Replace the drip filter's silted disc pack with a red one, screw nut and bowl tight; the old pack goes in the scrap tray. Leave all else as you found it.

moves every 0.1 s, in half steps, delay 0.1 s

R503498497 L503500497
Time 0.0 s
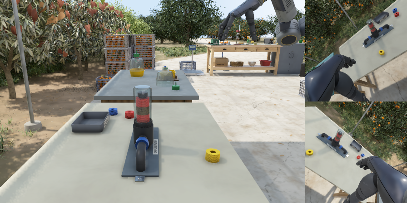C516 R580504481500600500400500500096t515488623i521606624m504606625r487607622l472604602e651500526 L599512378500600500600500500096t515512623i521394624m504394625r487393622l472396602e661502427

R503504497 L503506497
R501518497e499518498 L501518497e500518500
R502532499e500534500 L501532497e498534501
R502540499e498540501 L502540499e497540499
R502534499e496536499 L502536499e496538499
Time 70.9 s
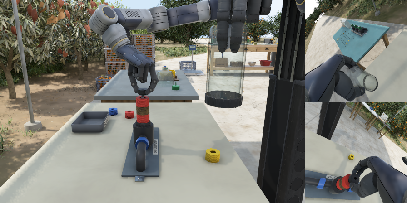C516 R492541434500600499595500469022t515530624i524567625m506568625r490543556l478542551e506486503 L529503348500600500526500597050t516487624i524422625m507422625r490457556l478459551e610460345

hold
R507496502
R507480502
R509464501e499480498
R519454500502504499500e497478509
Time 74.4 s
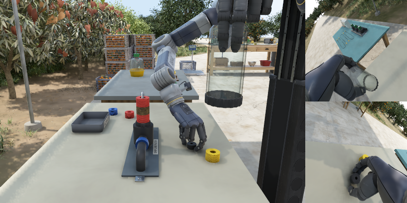C516 R531588434500600500569500427040t515519624i524575625m506575625r490541562l478540555e515514524 L529503348500600500526500597050t517487624i524422625m507422625r490457556l478459551e610460345

Rr500500502
R501498502r500500502l500500502
Rr500500502
R501488504t500492500i500508500m500508500
R501470504r500499501l501500501
R501448502i500506500e483472505
R499428503l501499501e479460507
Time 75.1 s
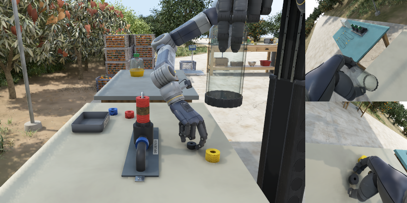C516 R531585434500600500569500427051t515514624i524581625m506580625r490541566l478540559e514513525 L529503348500600500526500597050t517487624i524422625m507422625r490457556l478459551e610460345

R494414502e480456509
R490408503e481458506
R484404503e481454506
R476400503e481448506
R468398504e484450501 Lt503450481
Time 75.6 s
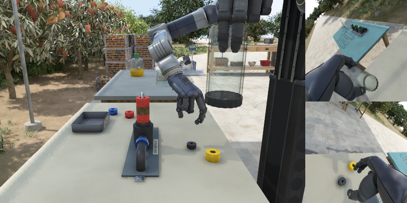C516 R529564434500600500569500427055t515512624i524582625m506582625r490540566l479539560e509501527 L529503348500600500526500597050t517487624i524422625m507422625r490457556l478459551e610460345

R463398503e485448498
R453406502
R435418501
R421440502
R409466504e495480477
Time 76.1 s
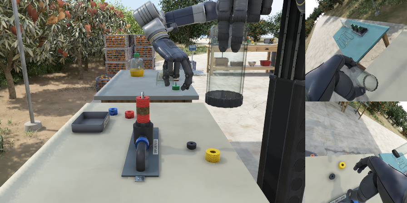C516 R518537434500600500569500427055t515512624i524582625m506582625r490540566l479539560e505488527 L529503348500600500526500597050t516486624i524422625m507422625r490457556l478459551e610460345

R411490503e495484472
R423506503
R447524504
R472546505
R489558504t500506500i500495500m500495500
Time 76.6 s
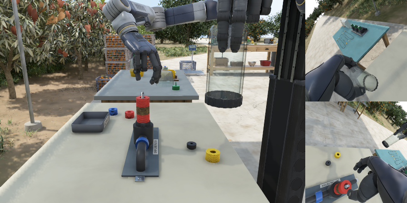C516 R494533434501600500569499427055t515512624i524582625m506582625r490540566l479539560e504486521 L529503348500600500526500597050t516486624i524422625m507422625r490457556l478459551e610460345

R499560503e504522492
R503552503t500506500i500495500m500495500e505520494
R503538501t500504500i500495500m500495500
R501524502t500503500i500495500m500495500
R501510504t500498500i500495500m500495500
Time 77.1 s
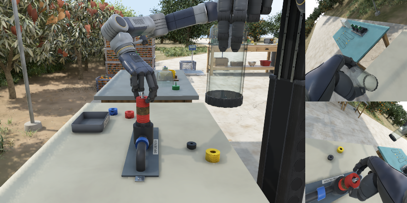C516 R492548434500600500569500427043t515518624i524576626m506576625r490540566l479539560e505492519 L529503348500600500526500597050t516486624i524422625m507422625r490457556l478459551e610460345

Ri500495500m500495500
Ri500495500m500495500
Ri500494500m500495500
R501488502t501501501i500499500m500499500
R501470504t501508500i499497499m500497499r500500499l500500499
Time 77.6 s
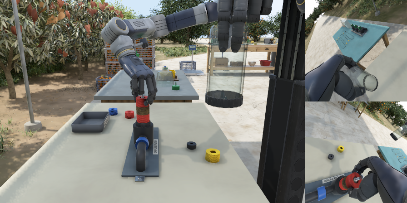C516 R492549434500600500569500427038t515516624i524569626m506569626r490540566l479539560e506493519 L529503348500600500526500597050t516486624i524422625m507422625r490457556l478459551e610460345

R501448504t501515498i499494498m500494497r500500497l500500497
R501428504t501518497i499491498m500492497l501500497e492462500
R509428510r500500497e492460507
R522444518t501518496i499490497m500490497r500500497l501501497
R539466532r500500497
